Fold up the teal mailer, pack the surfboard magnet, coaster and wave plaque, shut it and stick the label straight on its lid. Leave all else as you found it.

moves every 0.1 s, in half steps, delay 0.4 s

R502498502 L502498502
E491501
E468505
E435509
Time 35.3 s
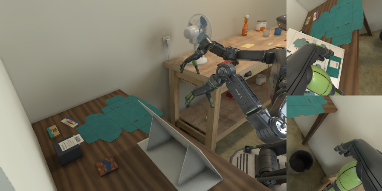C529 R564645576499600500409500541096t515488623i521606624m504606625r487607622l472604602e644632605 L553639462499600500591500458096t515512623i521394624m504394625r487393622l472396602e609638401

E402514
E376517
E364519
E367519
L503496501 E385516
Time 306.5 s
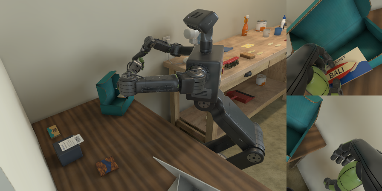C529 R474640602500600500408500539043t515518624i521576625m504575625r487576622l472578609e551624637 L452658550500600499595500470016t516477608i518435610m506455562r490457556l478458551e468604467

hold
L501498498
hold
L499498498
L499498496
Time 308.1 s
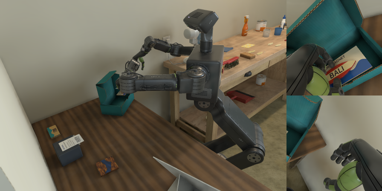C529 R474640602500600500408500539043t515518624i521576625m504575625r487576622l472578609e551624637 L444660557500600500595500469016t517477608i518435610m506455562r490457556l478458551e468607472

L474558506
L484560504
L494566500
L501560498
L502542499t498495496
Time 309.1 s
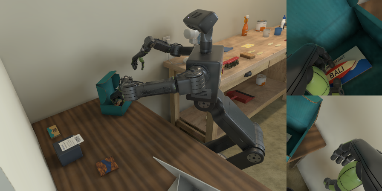C529 R473640602500600500408500539043t515518624i521575625m504575625r487576622l472578609e551624637 L432689560500600500595500469016t517477608i518435610m506455562r490457556l478458551e469622478

L501498498500500500500
hold
hold
hold
hold
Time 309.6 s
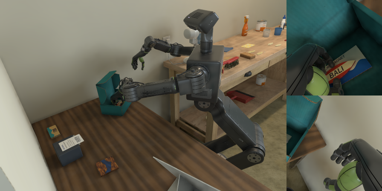C529 R474640602500600500408500539043t515518624i521575625m504575625r487576622l472578609e551624637 L432690560500600500595500469017t517477608i518435609m506455562r490457556l478458551e470623478

L502500499t499497499i501508497
L502502499t500499499i500502499
L503504497t500502500i500498500
L503504497498500499500t500504500i500496500
Lt499507501i499491500m500500501r500501501l500500501
Lt498513507i497477507m500501505r500502504l500502504
Lt499519515i498463515m500502507l500501503
Lt499532512i499460510m500502507r500502506l501502505
Lt501526507i502469506m500500506r500500504l501500503
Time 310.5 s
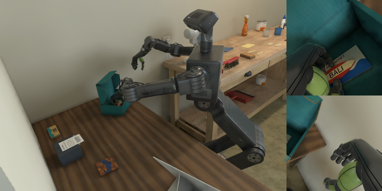C529 R474640602500600500408500539043t515518624i521576625m504575625r487576622l472578609e551624637 L432691560500600500595500469019t517478608i518434609m506455562r490457556l478458551e470624478

Lt500515500i502488499m500500505r500500502l500500503
Lt501510498i500502501r500500502l500500502
Lt500504498i499503501r500501503
Lt501503499
Lt501501500i499504502r500500502l501500501
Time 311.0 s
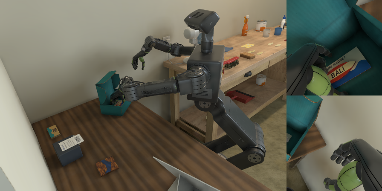C529 R474640602500600500408500539043t515518624i521575625m504575625r487576622l472578609e551624637 L432688560499600500595501469066t516505624i516391622m506457571r490459562l478460556e469622478

Lt502498501i499505502
Lt501497502i499506502
Lt501497501i499506502l500501501
Lt501496501i499507502
Lt501496501i499508502
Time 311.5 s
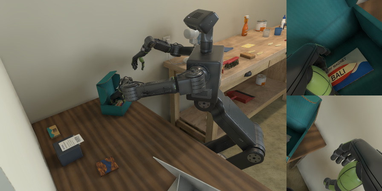C529 R474640602500600500408500539043t515518624i521576625m504575625r487576622l472578609e550624637 L432689560500600500595500469074t515513622i516391622m506457574r490460566l479460559e469623478

Li500510503
Lt502495501i500511503
Lt502494501i500513504
Li500514504
Lt501496500i500516504
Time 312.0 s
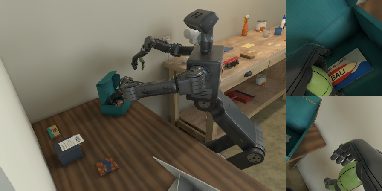C529 R474640602500600500408500539043t515518624i521575625m504575625r487576622l472578609e551624637 L432689560500600500595500469073t515513622i515392622m506457574r490460566l478461560e469623478

hold
L503518495
hold
hold
hold
Li501512503
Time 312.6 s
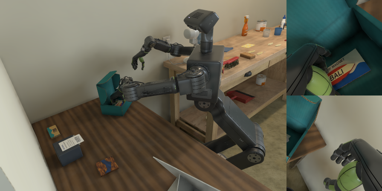C529 R474640602500600500408500539043t515518624i521576625m504575625r487576622l472578609e550624637 L432688560499600500595501469070t516511622i515395624m506457574r490460566l478461560e469623478

Lt500497501
hold
hold
hold
hold
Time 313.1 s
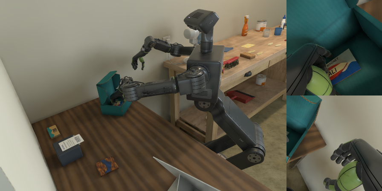C529 R474640602500600500408500539043t515518624i521575625m504575625r487576622l472578609e550624637 L432688560499600501595501469069t516511622i515397624m506457574r490460566l478461560e469623478

Li502511503
hold
Lt500496501
hold
Lt499497500
hold
hold
hold
Li501510502
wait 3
Li501511503
Lt499497501
hold
Li501511502
Li501510502
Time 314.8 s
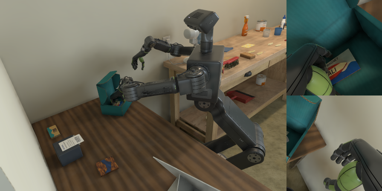C529 R474640602500600500408500539043t515518624i521576625m504575625r487576622l472578609e550624637 L432688560498600501595502470069t516512622i515399625m506457574r490460566l478461560e469623478

L508504494
L505458495t498496500
L507408496
L517376492t500502500i500496499e493434480
L538390483t501504501i499489498e494438474
L571432467i499488497e498460462
L589472445501498498500t501502500e499484450
L569494417501492498500i500497499e502492430
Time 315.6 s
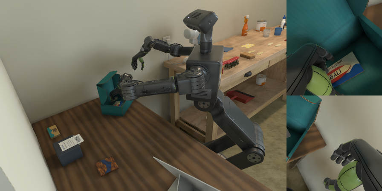C529 R473640602500600500408500539043t515518624i521576625m504575625r487576622l472578609e550624637 L432679560500600500595500469060t514508623i516408627m506457574r490460566l478461560e469618476

L536500394500488500500
L507506380498484499500i500499500
L484508378498482499500
L477510376499482498500
L477508376500482500500e539500399
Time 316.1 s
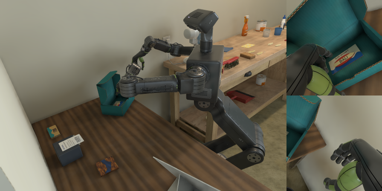C529 R474640602500600500408500539043t515518624i521576625m504575625r487576622l472578609e551624637 L449664548499600500596501472071t515512623i515395624m506457574r490460566l479461560e468608463

L478506378500482500500e544500402
L478506378500480500500e552504406
L476506378498482499500e556504413
L476506378498482499500e561506419
L478506380499480502500e563504426
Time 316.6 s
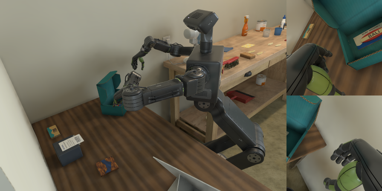C529 R473640602500600500408500539043t515518624i521576625m504575625r487576622l472578609e550625637 L446666515499600500599501487072t515513623i515394624m506457574r490460566l479461560e475610435

L480506379499480502500e567502435
L482506379499478502500
L482508379500476500500
L484510378498474499500
L484508380498472501500
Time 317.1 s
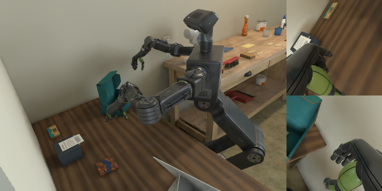C529 R473640602500600500408500539043t515518624i521575625m504575625r487576622l472578609e551624637 L439668482499600500600500505072t515513623i515394624m506457574r490460566l479461560e492611411

L484508380499472502500
L485508382499474502500
L488508396498478501500
L490504413498480501500
L493502438500486500500
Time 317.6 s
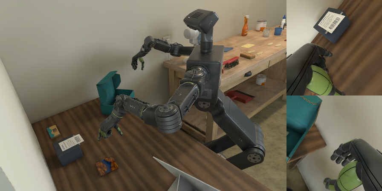C529 R473640602500600500408500539043t515518624i521576625m504575625r487576622l472578609e551624637 L433671446499600500595501531072t515513623i515394624m506457574r490460566l479461560e512611397

L496500462500492500500
L500498484
L503498497
hold
hold
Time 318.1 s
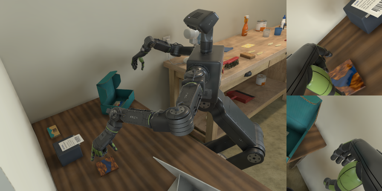C529 R473640602500600500408500539043t515518624i521575625m504575625r487576622l472578609e551624637 L430674423499600500589501546072t515513623i515394624m506457574r490460566l479461560e518611395

L502498501500498500500
hold
Lm500500502
Li502500500m499499515r500501505l501500502
Li504500500m498481538r499495532l502502517
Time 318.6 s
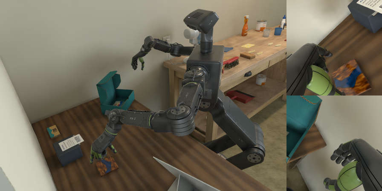C529 R473640602500600500408500539043t515518624i521576625m504575625r487576622l472578609e551624637 L430674421499600500588501548072t515513623i515394624m506457574r490460566l479461560e518611394

Li505500500m498451546r496466553l498485542
Lm499442533r497443547l493452544
Lm500462513r499445523l492438525
Lm500481501r499464503l494454503
Lm500491500r501484498l500480495
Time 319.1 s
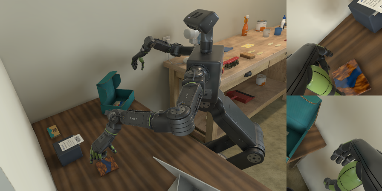C529 R473640602500600500408500539043t515518624i521575625m504575625r487576622l472578609e551624637 L430674421499600500588501548076t515513623i518395624m505449603r488461587l480464571e518611394

Lr500492499l500490495
L501512502m500497500
L501532502500502500500
L502544501
L502546501
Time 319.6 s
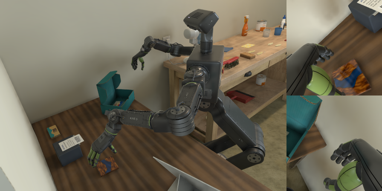C529 R473640602500600500408500539043t515518624i521576625m504575625r487576622l472578609e551624637 L430674421499600500588501548096t515513623i521395624m504395625r488396622l472401605e518611394

L504540501
L501526502499500502500
L502512501
L502502501
hold
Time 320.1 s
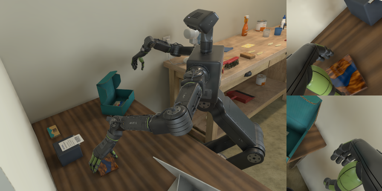C529 R473640602500600500408500539043t515518624i521576625m504575625r487576622l472578609e551624637 L430685421499600500588501547096t515513623i521395624m504394625r488393622l472395602e515612396

hold
hold
hold
L503496503
L503494503
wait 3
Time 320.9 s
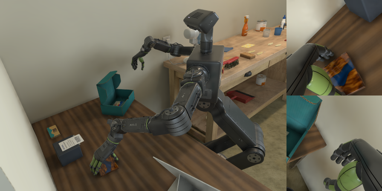C529 R473640602500600500408500539043t515518624i521576625m504575625r487576622l472578609e551624637 L430687421499600499588501547096t515513623i521395624m504394625r488393622l472395602e515612396

L501500502
L503504503
L504508501
L502508501
L502508501
L502508501
L502496501
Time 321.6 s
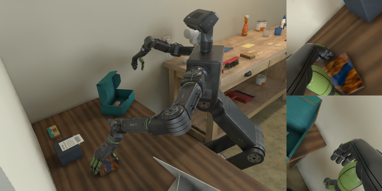C529 R473640602500600500408500539043t515518624i521576625m504575625r487576622l472578609e551624637 L430688422499600499588501547096t515513623i521395624m504394625r488393622l472395602e515612396

hold
hold
hold
hold
hold
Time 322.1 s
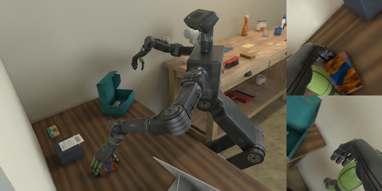C529 R474640602500600500408500539043t515518624i521575625m504575625r487576622l472578609e551624637 L430689422498600499588502547096t515513623i521395624m504393625r488393622l472395602e514612396

hold
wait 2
L504496501t500495502i500510502m500505500r500505500l500504502
hold
L502496501m500505500r500504500
Lt500494501i500504500m500505500r500504500
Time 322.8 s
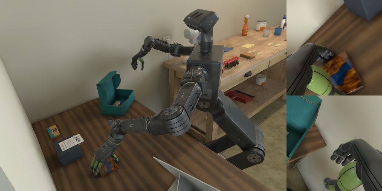C529 R473640602500600500408500539043t515518624i521576625m504575625r487576622l472578609e551624637 L430689421499600499588501547096t515513623i521395624m504393625r488393622l472395602e514612396

Lt499500500i500504500m500505500r500504500
Li500499500m500505500r500504500l500496498
Lm500505500r500504500
Lt500499500m500505500r500505500
Lm499500500r500506500
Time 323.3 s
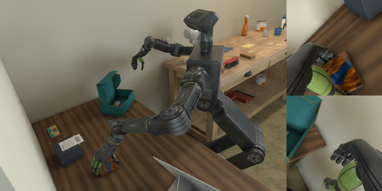C529 R473640602500600500408500539043t515518624i521575625m504575625r487576622l472578609e551624637 L430689421499600499588501547090t515507624i521404625m504401625r488400622l472399604e514612396

Lt500490502i500504500m500501500
Lt500480504i500509501m500503500r500502500l500501501
Lt500474504i500512501m500506500r500503500
Lr500504500
Lt500476502i500512501m500508500l500501501
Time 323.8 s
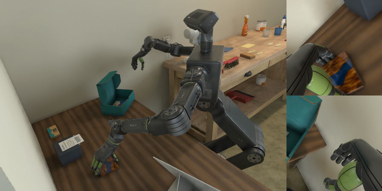C529 R473640602500600500408500539043t515518624i521576625m504575625r487576622l472578609e551624637 L430689421499600499588501547090t515509624i521403626m504405625r488406622l472395602e514612396

Ll500502501
Lr501505501l500501501
Ll500499500
hold
Lr500504500l500501501
Ll500499500
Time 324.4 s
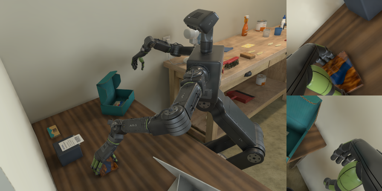C529 R473640602500600500408500539043t515518624i521576625m504575625r487576622l472578609e550624637 L430689421499600500588501547085t516506625i521405626m504405625r487406621l472398604e514612396

hold
L503472505500502500500l500501501
L501424511500504500500t499477502l500499500
L503406536500512500500
L509426575500524500500r501505500l501501501
L509454606500534500500l500499500
L508470618500540500500
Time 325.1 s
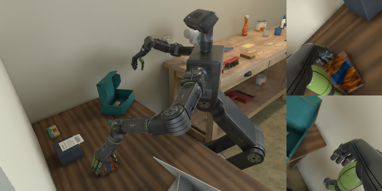C529 R473640602500600500408500539043t515518624i521575625m504575625r487576622l472578609e551624637 L430687422499600499588501547085t516505625i521405626m504405625r487406622l472398604e515612396

L510478620501540498500t498477502l500501501
L510480618501540498500l500499500
L512480619500538500500
L517482618502534501500l500501501
L520486619502526499500l500499500e439498542
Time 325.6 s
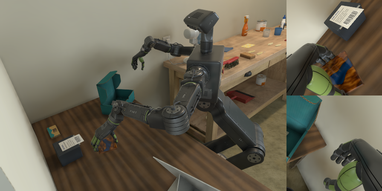C529 R473640602500600500408500539043t515518624i521575625m504575625r487576622l472578609e551624637 L431670442499600499597501524085t516505625i521405626m504405625r488406621l472398604e513611397

L527490619501518498500e435498551
L529490617500512500500l500501501e432498561
L533492618500510500500l500499500e432502569
L532492616500510500500e434502578
L532492616502510501500l500501501e438502587
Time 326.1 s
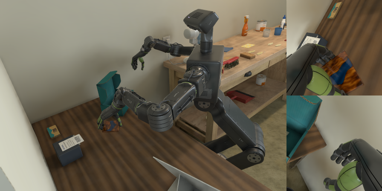C529 R473640602500600500408500539043t515518624i521575625m504575625r487576622l472578609e551624637 L436666478500600500600500491085t515505625i521405626m504405625r488406621l472398604e495612408

L532492616502510501500t499478502l500499500e443498591
L532492616500510500500
L532492616500510500500m501507500l500501501
L531492618500510500500r500505501l500499500
L527496617500510500500
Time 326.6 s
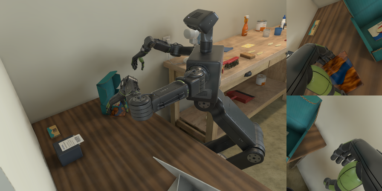C529 R473640602500600500408500539043t515518624i521576625m504575625r487576622l472578609e551624637 L443665506500600500598500482085t515505625i521405626m504405625r488406621l472398604e481612425

L521498617502510501500l501501501e481502611
L507500601502508501500r500504500l500499500e491498599
L491502572
L485504540l500501501
Ll500499500
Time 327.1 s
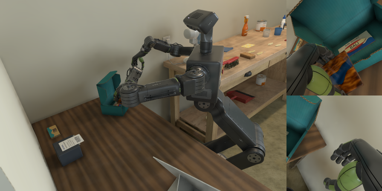C529 R473640602500600500408500539043t515518624i521575625m504575625r487576622l472578609e550625637 L450663538500600499596500473085t515506625i521405626m504405625r488406622l472398604e469613454

hold
Lr500505500l500501501
Lt500478503l500499500
hold
Ll500501501
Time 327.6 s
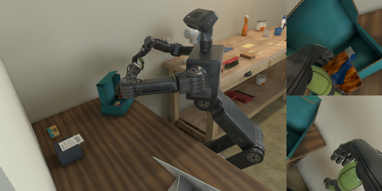C529 R473640602500600500408500539043t515518624i521576625m504575625r487576622l472578609e551624637 L449664555500600500595500469085t515505625i521405626m504405625r488406622l472399604e468613470

L501500498m500507500l500499500
hold
Ll500501501
Ll500499500
hold
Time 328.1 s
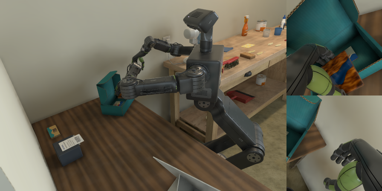C529 R474640602500600500408500539043t515518624i521576625m504575625r487576622l472578609e551624637 L449664555500600500595500469085t515506625i521406626m504405625r488406621l472398604e468613469

L496498499l500501501
L474500506l500499500
L449502513
L435506518l500501501
L438512517l500499500
L460532510
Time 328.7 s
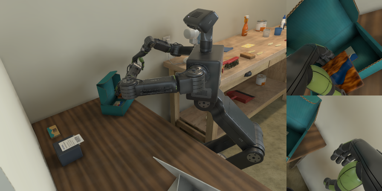C529 R474640602500600500408500539043t515518624i521576625m504575625r487576622l472578609e551624637 L448665555500600500595500469085t516506625i521406626m504405625r487406621l472399604e468614470

L482552504t499478502l501501501e503524513
L496564499l500499500e503526505
L501564498
L503550497r501505501l500501501
L502534499l500499500
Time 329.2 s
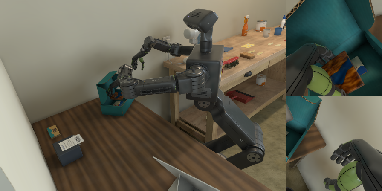C529 R473640602500600500408500539043t515518624i521576625m504575625r487576622l472578609e551624637 L434669559500600500595500469085t516506625i521406626m504405625r487406621l472398604e468616474

L501520498
L502512499r500504500l500501501
L502504499l500499500
hold
Ll500501501
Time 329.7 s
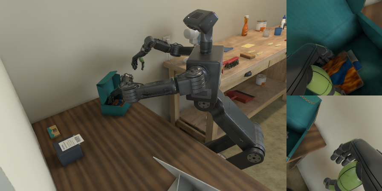C529 R473640602500600500408500539043t515518624i521576625m504575625r487576622l472578609e551624637 L434684559500600500595500469085t515506625i521406626m504405625r488406622l472399604e469623476

Lr500505501l500499500
L501498498500500500500
Ll500501501
Lr501504500l500499500
hold
Ll500501501
Ll500499500
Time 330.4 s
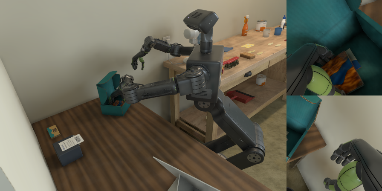C529 R474640602500600500408500539043t515518624i521575625m504575625r487576622l472578609e551624637 L434685560499600500595501469085t515506625i521406626m504406625r488406622l472399604e469624476

hold
Ll500501501
Lt499480503l500499500
Lt500490502i500505501m500503500r500502500
L502502499t500501500i500499500m500499500r500499500
L503504497501500498500t500502500i500497500m500497500r500497500l500499499
Lt500503499i500496500m500495500r500495500
Lt500503499i500492499m500489500r500492500l500499499
Lt500503499m500492500r500492500l500498499
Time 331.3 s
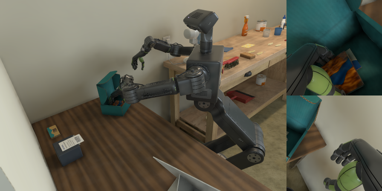C529 R474640602500600500408500539043t515518624i521575625m504575625r487576622l472578609e551624637 L433685560499600500595501469086t515507625i521406626m504406625r488406622l472399604e469624476

Li500495499r500494500
hold
hold
hold
hold
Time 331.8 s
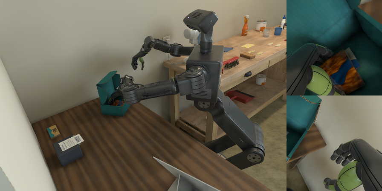C529 R473640602500600500408500539043t515518624i521576625m504575625r487576622l472578609e551624637 L434686559500600500595500469096t516511623i521397625m504395626r488397622l471397603e470625475

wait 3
L500468500
L500422500
L512396495
L531400485e494450484
L557428472e495458470
L581460459e498474462
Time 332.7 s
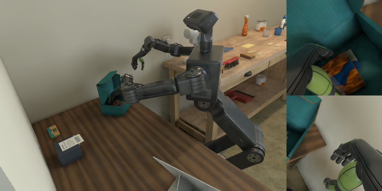C529 R473640602500600500408500539043t515518624i521576625m504575625r487576622l472578609e551624637 L433678559500600500595500469096t515512623i521395624m504395625r488394622l471396602e469621475

L574480437498498499500
L541482416498494499500
L501482401501492498500
L473482398501492498500
L461482397499492498500
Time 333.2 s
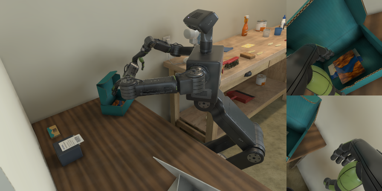C529 R474640602500600500408500539043t515518624i521575625m504575625r487576622l472578609e551624637 L448662550499600500595501470096t516512623i521395624m504395625r488394622l471396602e468612465

L458480398498492499500e527488414
Re500500500 L457478398500490500500e532486415
L458480400500490500500e535492420
Re498500499 L460482401500490500500e537496429
L458478400500492500500
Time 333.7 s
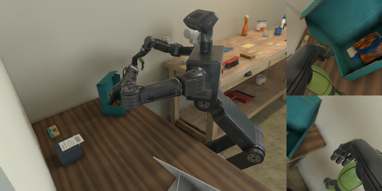C529 R473640602500600500408500539043t515518624i521576625m504575625r487576622l472578609e551624637 L444658526500600500597500476096t516512623i521395624m504395625r488394622l471396602e471611445

L465482414498492499500
L473484437
L484492465499496502500
hold
L502498501500500500500
